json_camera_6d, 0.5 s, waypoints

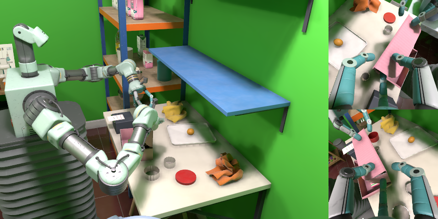R -61 68 1321, 5 18 98, 67 72 -16, 44, tips 0 -31 147, 27 15 147, -25 14 146. L -102 -10 1467, 39 91 -16, -31 -3 -95, 46, tips 0 31 147, 26 -15 147, -27 -16 146. Base. Camera 846, 1 -90 -44
{"right": {"position": [-0.061, 0.068, 1.321], "rotation": [0.741, -0.667, 0.085, 0.670, 0.724, -0.164], "gripper": 0.044, "thumb": [0.000, -0.031, 0.147], "index": [0.027, 0.015, 0.147], "middle": [-0.025, 0.014, 0.146]}, "left": {"position": [-0.102, -0.010, 1.467], "rotation": [0.866, -0.419, -0.273, -0.315, -0.032, -0.949], "gripper": 0.046, "thumb": [0.000, 0.031, 0.147], "index": [0.026, -0.015, 0.147], "middle": [-0.027, -0.016, 0.146]}, "base": [0.000, 0.000, 0.000]}

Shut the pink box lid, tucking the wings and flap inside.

{"right": {"position": [-0.069, 0.071, 1.321], "rotation": [0.700, -0.712, 0.052, 0.708, 0.684, -0.173], "gripper": 0.046, "thumb": [0.000, -0.031, 0.147], "index": [0.027, 0.016, 0.147], "middle": [-0.028, 0.016, 0.147]}, "left": {"position": [-0.110, -0.007, 1.467], "rotation": [0.829, -0.470, -0.304, -0.345, -0.003, -0.938], "gripper": 0.046, "thumb": [0.000, 0.031, 0.147], "index": [0.026, -0.016, 0.147], "middle": [-0.026, -0.015, 0.146]}, "base": [0.000, 0.000, 0.000]}
